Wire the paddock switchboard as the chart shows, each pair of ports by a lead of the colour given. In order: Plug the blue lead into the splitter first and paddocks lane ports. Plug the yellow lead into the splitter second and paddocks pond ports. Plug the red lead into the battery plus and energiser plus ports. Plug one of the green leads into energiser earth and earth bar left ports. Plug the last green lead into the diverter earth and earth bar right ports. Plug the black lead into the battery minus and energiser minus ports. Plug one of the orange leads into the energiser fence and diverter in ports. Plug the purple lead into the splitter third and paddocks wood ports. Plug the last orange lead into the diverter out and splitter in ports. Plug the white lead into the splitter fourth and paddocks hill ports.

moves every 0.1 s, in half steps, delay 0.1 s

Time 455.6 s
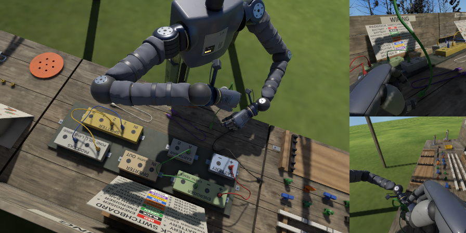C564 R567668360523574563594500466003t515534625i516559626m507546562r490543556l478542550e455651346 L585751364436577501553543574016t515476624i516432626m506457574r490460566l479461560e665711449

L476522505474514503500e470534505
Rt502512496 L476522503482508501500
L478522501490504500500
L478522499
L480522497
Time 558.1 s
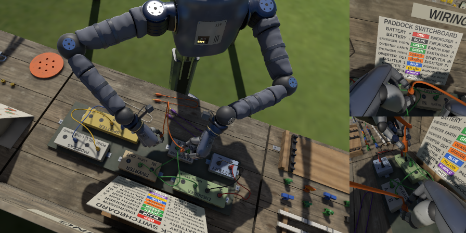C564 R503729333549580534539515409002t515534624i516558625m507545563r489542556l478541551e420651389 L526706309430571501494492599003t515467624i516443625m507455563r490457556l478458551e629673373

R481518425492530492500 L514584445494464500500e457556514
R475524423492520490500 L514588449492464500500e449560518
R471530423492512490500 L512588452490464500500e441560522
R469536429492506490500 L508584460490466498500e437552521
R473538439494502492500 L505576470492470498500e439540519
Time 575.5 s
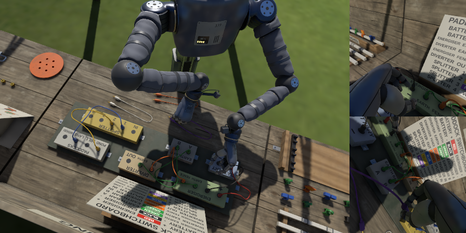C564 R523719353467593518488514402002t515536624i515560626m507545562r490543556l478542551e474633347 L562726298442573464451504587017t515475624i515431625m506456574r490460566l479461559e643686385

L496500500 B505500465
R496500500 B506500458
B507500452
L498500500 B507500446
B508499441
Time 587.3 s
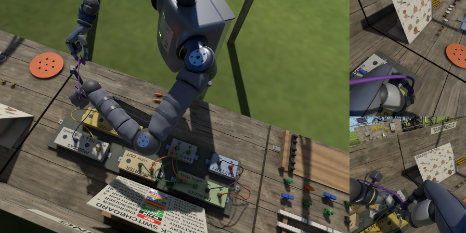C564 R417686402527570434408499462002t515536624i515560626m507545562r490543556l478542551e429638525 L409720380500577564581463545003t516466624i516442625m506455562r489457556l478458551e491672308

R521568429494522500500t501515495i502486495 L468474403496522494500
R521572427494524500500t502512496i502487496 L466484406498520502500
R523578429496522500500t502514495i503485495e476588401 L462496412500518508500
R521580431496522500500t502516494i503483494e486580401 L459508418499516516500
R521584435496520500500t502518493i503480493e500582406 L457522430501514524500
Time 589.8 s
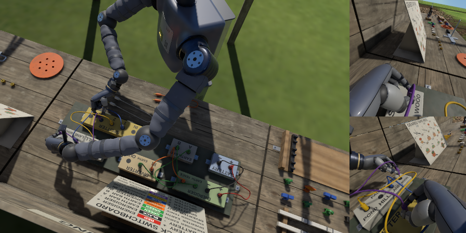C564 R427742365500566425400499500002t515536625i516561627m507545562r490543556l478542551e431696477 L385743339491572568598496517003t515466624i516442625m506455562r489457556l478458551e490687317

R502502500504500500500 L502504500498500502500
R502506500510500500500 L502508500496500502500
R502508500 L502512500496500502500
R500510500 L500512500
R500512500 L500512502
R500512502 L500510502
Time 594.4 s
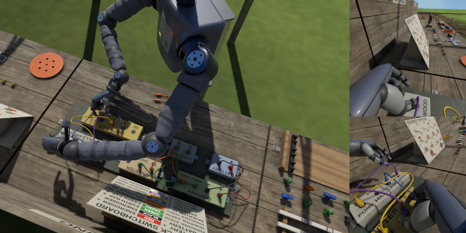C564 R427744367499569428400498500016t515525624i515569625m507543574r490540566l479539560e431696477 L387731333480579557598511518017t515475625i515431625m507456574r490459565l479461559e497683310

R498478506e492490508 L517444479473496523500
R498480506 L521456483473494523500
R498482508 L526462489473492523500
R498482506 L532470497473492521500
R498482506 L536476502473492519500
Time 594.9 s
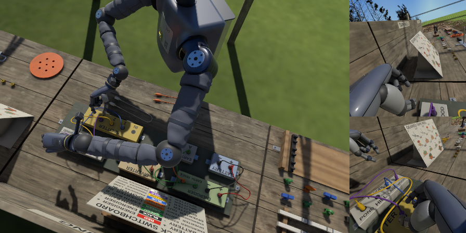C564 R426739369499569428400498500016t515525624i515569625m507543574r490540566l479539560e429693479 L392718327460585534592536517017t515475625i515431625m507456575r490460566l479461559e509675299

R498484504 L540482502473492519500
R498486504 L546486506471494517500
R498486504 L552490510471500515500
R498486506 L553494516473512515500
R498488506500500502500 L555500520477524513500
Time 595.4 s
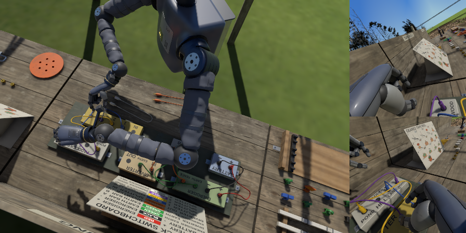C564 R426735370499569428400498500016t515525624i515569625m507543574r490540566l479539560e428691480 L404713328446583511584554508017t515475625i515431625m507456575r490460566l479461559e525684300

R498490504e494490502 L555504524480530509500
R498490502 L553506526482532507500
R498492500 L553510528484532505500
R498492502 L553510530484532505500
R500492502 L553510532486532505500
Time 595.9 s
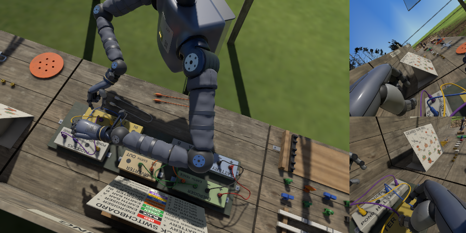C564 R425732371498569428400498500016t515525624i515569625m507543574r490540566l479539560e427690481 L418715335442581512577559475017t515475625i515431625m507456575r490460566l479461559e537676295

R500494502 L553512532486534505500
R498496502 L553514534486534503500
R498496502 L553516534486534503500
R500494502 L553516536486534505500
L554518538486532505500
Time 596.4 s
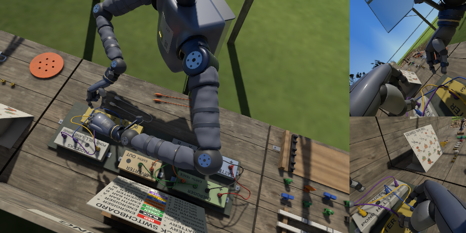C564 R425731372498569428400498500016t515525624i515569625m507543574r490540566l479539560e426689482 L433718345443580519561557445017t515475625i515431625m507456575r490460566l479461559e541664292

R500496502 L554518540486532505500
R498496502 L554518542486534505500
R498496502 L554520544486534505500
L554522544484532505500
R500498502500500498500 L556522544484532507500
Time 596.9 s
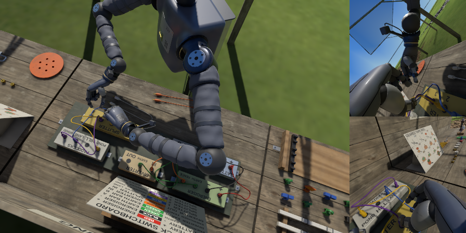C564 R425729372498569428400497500016t515525624i515569625m507543574r490540566l479539560e426688482 L448723356445579525537550422017t515475625i515431625m507456575r490460566l479461559e542659291

L558522546484532509500
R500496500 L560524551484530509500
L560526553484530511500
R500498500 L562528555483530513500
L564530557483528513500
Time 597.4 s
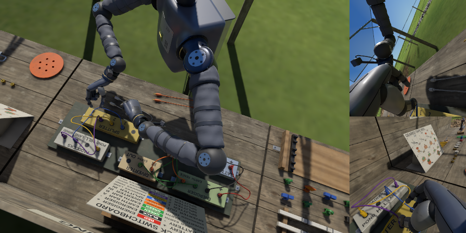C564 R425729372499569428400498500016t515525624i515569625m507543574r490540566l479539560e426688482 L463730370444578528508538408017t515475625i515431625m507456575r490460566l479461559e542659291

R500498502 L568532559481528515500
L571536563481522517500
R500500502 L573540567481512519500
L573542569479504519500
R500502500 L573544569479500519500
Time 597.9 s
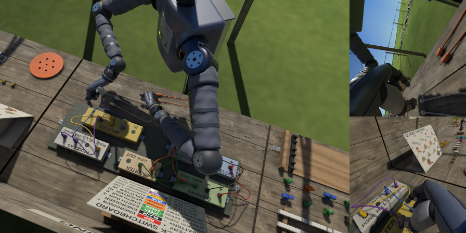C564 R424729372499569428400498500016t515525624i515569625m507543574r490540566l479539560e426688483 L482740387437573525486521403017t515475625i515431625m507456575r490460566l479461559e541665292

R500502500 L569546565479500519500
R500504500 L564548559481500515500
R500506500 L550548548486500511500
R500506500 L533546533490500506500
R502504500 L517536517492500502500
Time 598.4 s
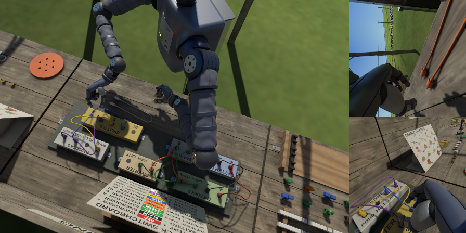C564 R424730372499569428400498500016t515525624i515569625m507543574r490540566l479539560e426688483 L498752402427567513484502401017t515475625i515431625m507456575r490460566l479461559e543685300

L508518506
hold
hold
hold
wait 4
L500520500502498500500
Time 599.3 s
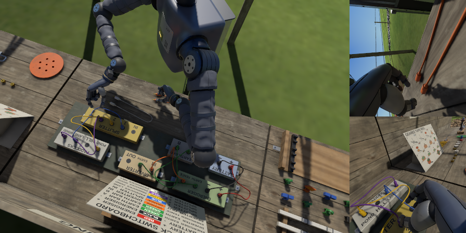C564 R425730372499569428400498500016t515525624i515569625m507543574r490540566l479539560e426689483 L499755403426567511484500401017t515475625i515431625m507456575r490460566l479461559e543689302

L500540500502498502500
L500542500
L500534500
L498526500
L500518500
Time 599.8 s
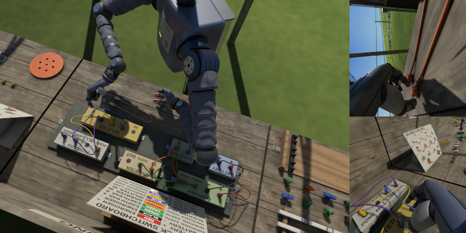C564 R425730372499569428400498500016t515525624i515569625m507543574r490540566l479539560e426689483 L499763403426566511485500401017t515475625i515431625m507456575r490460566l479461559e546693305

hold
hold
Lt501495500i500502501
Lt501494500i500503501
Lt501494500i500504500
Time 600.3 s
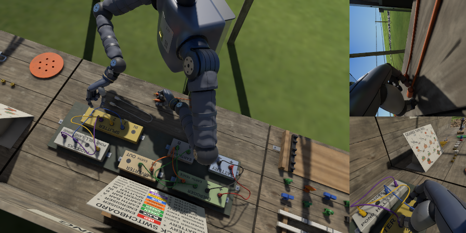C564 R425730372499569428400498500016t515525624i515569625m507543574r490540566l479539560e426689483 L499765403426566512485500401016t514475625i515432625m507456575r490460566l479461559e546693306

Lt501495500i500506500
Lt501495500i501507500
Lt501494500i501507500
Lt501494499i501509499
Lt501494500i502510499
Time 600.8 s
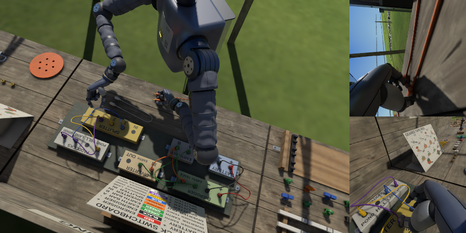C564 R425730372499569428400498500016t515525624i515569625m507543574r490540566l479539560e426689483 L499765403426566512485501401006t514467625i515436627m507456575r490460566l479461559e546693306

Lt501499500i501505499
Lt501491497i502513496m500500498r500500499l500499499
Lt502482493i504521492m500500497r500500497l500500498
Lt503477490i505526489m500500497l501500497
Lm500500497r500500497l501499497
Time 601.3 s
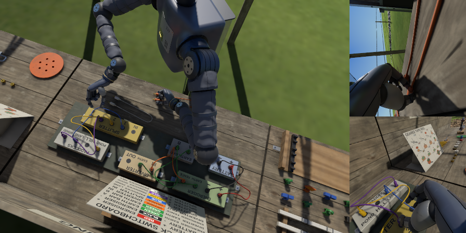C564 R425730372499569428400498500016t515525624i515569625m507543574r490540566l479539560e426689483 L499765403426566512485501401001t515463624i515439626m507456573r490460565l479461559e546694306

L500492498t503478491i505526489m500500497r500500497l501499497
L500480498m500500497r500500497
L500462500t502481493i504522491m500500497r500500497l500500498
L500456498t501487496i503515495m500500497r500500497l500500498
L500470500t501489497i502513496m500500497l500500498
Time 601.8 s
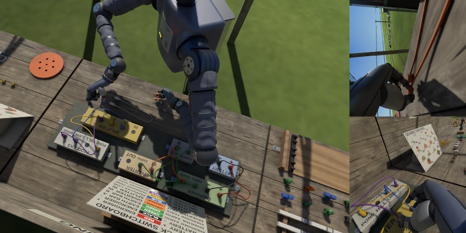C564 R425730372499569428400498500016t515525624i515569625m507543574r490540566l479539560e426689483 L499761403426566511485500401001t515463624i515440626m507456569r490460560l479460554e546692304

Lm500500497r500499497l500499498
L500498500m500500497
Lm500500497l500499499
R498500502 L500496500m500499498r499499499l500499499
R498492508 L496484494498496494500
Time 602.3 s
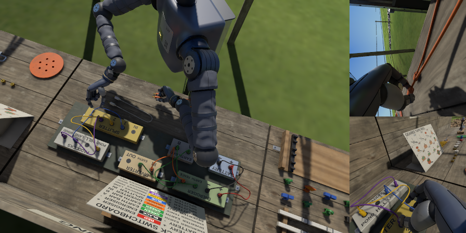C564 R425730372499569428400498500016t515525624i515569625m507543574r490540566l479539560e426689483 L499757403426566511485500401002t515464625i515440626m507455564r490459557l479459552e545690303

R495484514500498498500e491484516 L485470487499492488500
R489484526e489478528 L451456486499488480500r500498499
R484488535500498500500e492478540 L421446485497486474500
R484492541502496500500 L405442486497486472500t501487496i502514496
R484494543 L400444490499486470500t501488496i502513496e376448491
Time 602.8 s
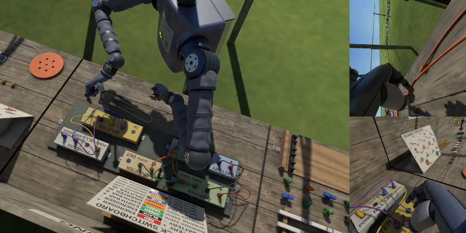C564 R423727377500570428400499499016t515525624i515569625m507543574r490540566l479539560e424685489 L490748399435576505493500400002t515464625i515440626m507455563r490457556l478458551e533685299

R486496541500496500500 L402446492499486472500e376436497
R488496542 L402444490499486472500t502488496
R490498544502496500500 L402444490501484472500
R490500544 L402442492503484472500
R490500546502498500500e508480546 L400442494503484472500
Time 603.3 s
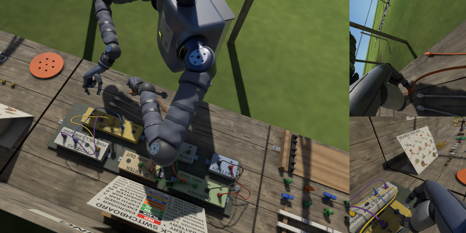C564 R419726389503570429400499495016t515525624i515569625m507543574r490540566l479539560e425680502 L464734396456590497506500400002t515464625i515440626m507455563r490457556l478458551e503666299

R488502548502496500500e508474548 L402442496503484472500
R490504548e512476549 L404442496503484472500
R492504548500496500500 L406440496505484472500e450422538
R494504548502496500500 L408438498507482470500
R494506550 L410436498509482468500t501487496i502514496
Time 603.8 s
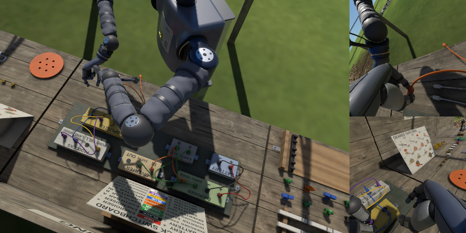C564 R416727402505571430400499492016t515525624i515569625m507543574r490540566l479539560e429674515 L438719395481598495521499402002t515464625i515440626m507455563r490457556l478458551e484641307

R494508550502496498500 L412434500509482468500t501488496i502513496
R494508552 L414434502511482468500
R496508554502496500500 L418434505513482469500
R498510554502496500500 L424434505513482469500e458496548
R498512550500496500500 L432436505513482471500
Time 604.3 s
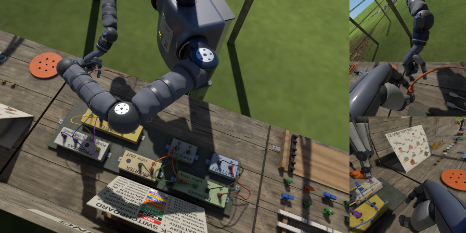C564 R415729416507573432401500489016t515525624i515569625m507543574r490540566l479539560e435669528 L415701395511599504537500407002t515464624i515440626m507455563r490457556l478458551e474640317

R500512548500496500500 L438436505513482471500
R502512548502496500500e525476533 L446438508515482471500
R502514546502496500500 L454440510515482473500
R502516544502496500500 L462444510517482473500
R504520542502496500500 L470446511517482473500
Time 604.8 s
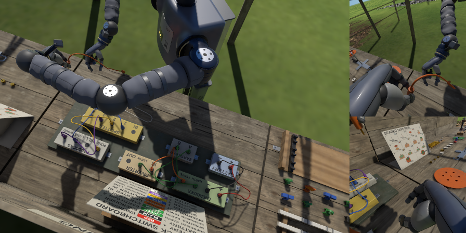C564 R415732429510573433401500485016t515525624i515569625m507543574r490540566l479539560e443664537 L400683398536591521551500414002t515464624i515440626m507455563r490457556l478458551e464639331

R504520536502496500500 L479450513517482475500
R507522532 L487456513517484477500
R505522522 L496468510515488483500e496514508
R503522512 L502478508508492488500e500514500
R502514504500498500500 L504488504504496494500
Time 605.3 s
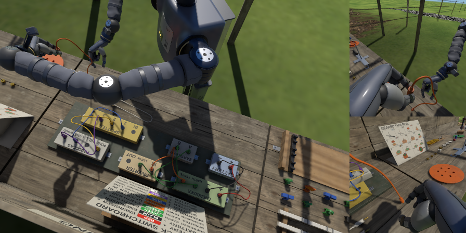C564 R416738439511574434401500483016t515525624i515569625m507543574r490540566l479539560e449663542 L396670402550577541563500423002t515464624i515440626m507455563r490457556l478458551e460640338

hold
hold
hold
hold
R502500500
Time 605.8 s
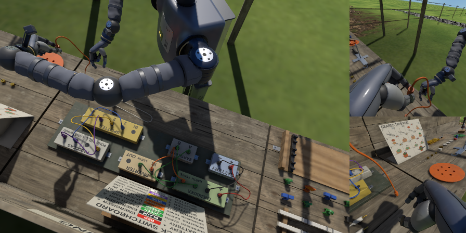C564 R417740439512574434402500482016t515525624i515569625m507543574r490540566l479539560e449663542 L396669403551574543565500424002t515464624i515440626m507455563r490457556l478458551e460641338

hold
hold
R500500500
hold
hold
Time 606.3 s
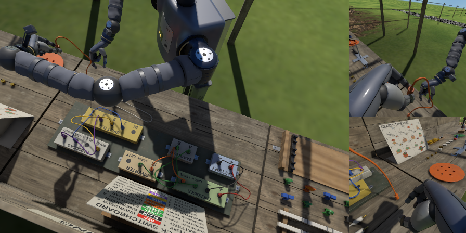C564 R417740439512574434402500482016t515525624i515569625m507543574r490540566l479539560e449663542 L396669403551575543565500424002t515464624i515440626m507455563r490457556l478458551e460641338

hold
hold
R485510485498502502500
R469524471496502506500
R456536460494500510500
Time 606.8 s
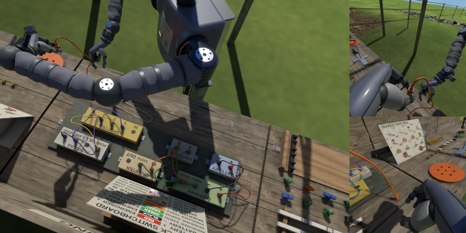C564 R415741438511574433402499483016t515525624i515569625m507543574r490540566l479539560e448665541 L396669403551575543565500424002t515464624i515440626m507455563r490457556l478458551e460641338

R448544452492500510500
R452546448492500512500
R462544450492502512500e502576458
R476536459494502508500e513568467
R487530469e515554473
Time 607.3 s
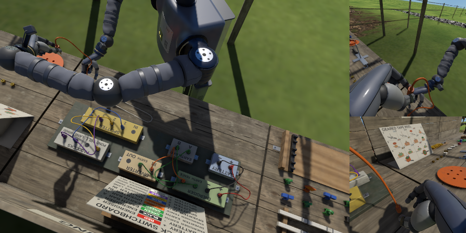C564 R403752425505569428402489483016t515525624i515569625m507543574r490540566l479539560e444682530 L396669403551575543565500424002t515464624i515440626m507455563r490457556l478458551e460641338

R495524474500500504500e513540477
R501522478e507530480 L500500500
R501516482
R501512488
hold
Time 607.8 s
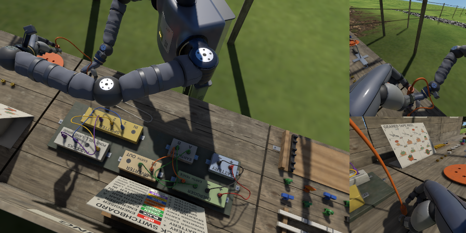C564 R401758418503569427402486483016t515525624i515569625m507543574r490540566l479539560e447692524 L396669403551575543565500424002t515464624i515440626m507455563r490457556l478458551e460641338

hold
hold
Rt500505500i500496500
R500500498
Rt500505500i500495500
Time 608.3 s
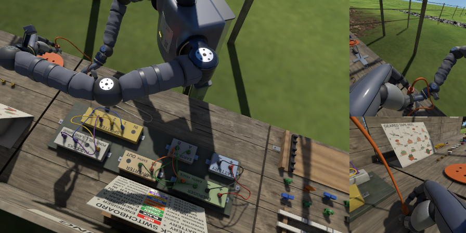C564 R401759418503569427402486483013t515527624i515567625m507543574r490540566l479539560e447693523 L396669403551575543565500424002t515464624i515440626m507455563r490457556l478458551e460641338

Rt500504500i500495500
Rt500504500i500495500
Rt500504500i500495500
Rt500504500i501495500
Rt500501500i500499500
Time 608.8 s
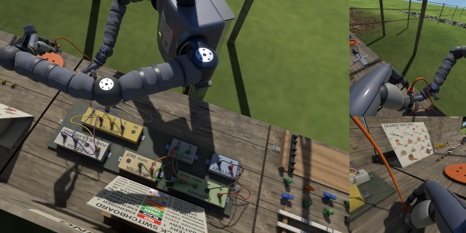C564 R401759418503569427402486483004t515533625i515561626m507543574r490540566l479539560e447693523 L396669403551575543565500424002t515464624i515440626m507455563r490457556l478458551e460641338

Rt501509497i502491497m500500499r500500499l500500499
Rt502517493i503483493m500500497r500500497l500500497
Rt502522491i504478491l501500497
Rm500500497r500500497
R500496500t502521492m500500497r500500497l501501497
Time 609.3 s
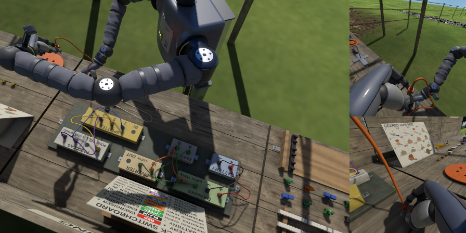C564 R401759418503569427402486483001t515535623i520558625m507543571r490540563l479539557e447693523 L396669403551575543565500424002t515464624i515440626m507455563r490457556l478458551e460641338

R500490500t505520492i498479490m500500497
R500482500t508519493m500500497r500500497l500500498
R502474500t510519493m500500497r500501497l500500498
R500476500t510521492i503480491m500500497l500500498
R500488500
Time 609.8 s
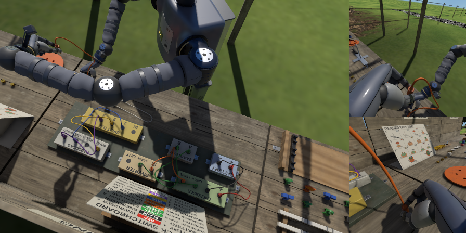C564 R401755418503569427402486483001t515534624i516558625m507543567r490540559l479540553e446690524 L396669403551575543565500424002t515464624i515440626m507455563r490457556l478458551e460641338

Rt504522492m500500497r500501498l500501498
hold
Rt499522491m500501498
Rr500501499l500501499
R504494498 L504498496500498500500
